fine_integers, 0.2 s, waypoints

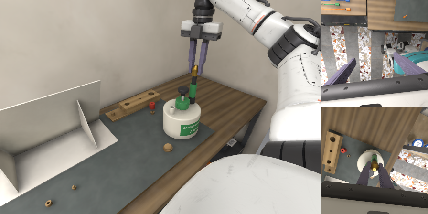R 377 -605 275, 0 -1 -100, -100 -5 0, 26. L 230 340 371, 0 0 -100, 0 -100 0, 128. Base. Head -51 35. Camera 124 -69 505, 51 -64 -57, -78 -62 0
37684,-60516,27542,22686,-21662,56,2591,22971,34002,37117,31409,31,30,12800,0,0,0,-8986,6107

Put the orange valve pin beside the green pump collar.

37713,-60370,27157,17051,-26435,-80,15,23000,33993,37138,31410,30,16,12800,2,4,0,-8992,6107
